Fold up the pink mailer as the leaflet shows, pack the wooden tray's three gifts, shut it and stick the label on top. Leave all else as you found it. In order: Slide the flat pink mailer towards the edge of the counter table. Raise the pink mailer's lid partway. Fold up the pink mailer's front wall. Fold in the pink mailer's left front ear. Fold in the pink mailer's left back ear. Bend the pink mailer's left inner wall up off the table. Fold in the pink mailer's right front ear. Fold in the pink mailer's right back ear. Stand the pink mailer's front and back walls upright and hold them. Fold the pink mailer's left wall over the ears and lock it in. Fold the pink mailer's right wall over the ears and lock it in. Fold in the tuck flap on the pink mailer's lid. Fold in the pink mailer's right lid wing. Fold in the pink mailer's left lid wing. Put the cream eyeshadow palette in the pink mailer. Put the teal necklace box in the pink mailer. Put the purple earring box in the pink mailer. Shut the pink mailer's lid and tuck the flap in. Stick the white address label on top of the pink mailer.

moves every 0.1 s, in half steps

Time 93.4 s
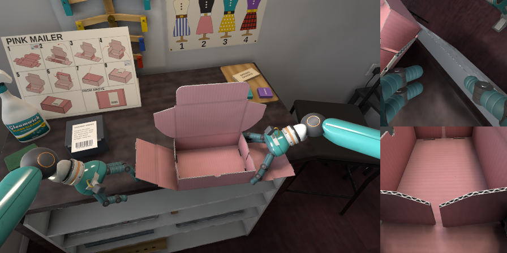C549 R548664354416553485483501598126t500412638i512582642m488578645e650617312 L460658324566574514454555431050t500534646i512467646m488467646e414611242

hold
L500500500
hold
hold
L490496508507512503500
L482494516516524507500
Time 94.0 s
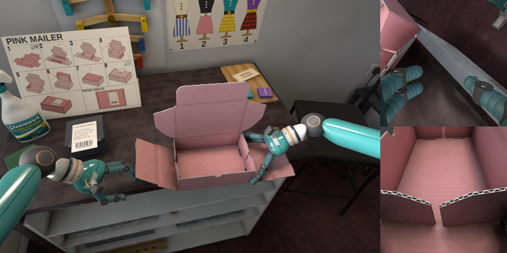C549 R548664354416553485483501598126t500412638i512583642m488578645e650617312 L459658325566574513448557436050t500534646i512467646m488467646e415611243

L478492519519530511500
L477494518519530511500
L477492518519528511500
L477492518519528511500
L479492517519528511500
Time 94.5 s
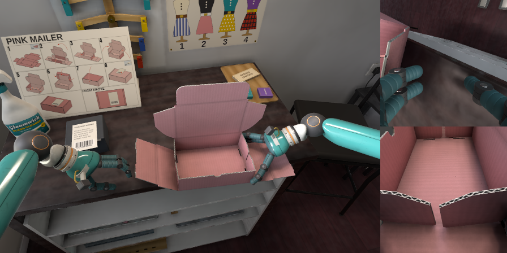C549 R548664354416553485483501598126t500412638i512583642m488578645e650617312 L452656330561579509428560464050t500534646i512467646m488467646e417612249

L479492517518530513500
L479490517517528512500
L484482517516526514500
L505452513508516521500
L526422510499506530500e507444523
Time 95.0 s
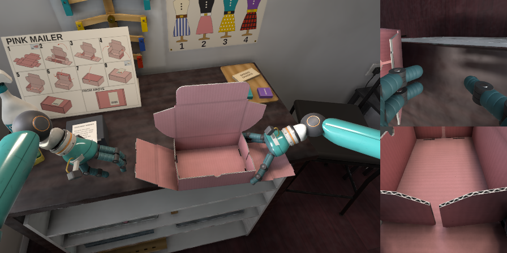C549 R548664354416553485483501598126t500412638i512583642m488578645e650617312 L450647334549587506414550488050t500534646i512467646m488467646e419609255

L541408507497502536500e513436530
L550416510496500533500e522446539
L570444516497500527500e532462550
L589472523496500523500
L598490527496500518500
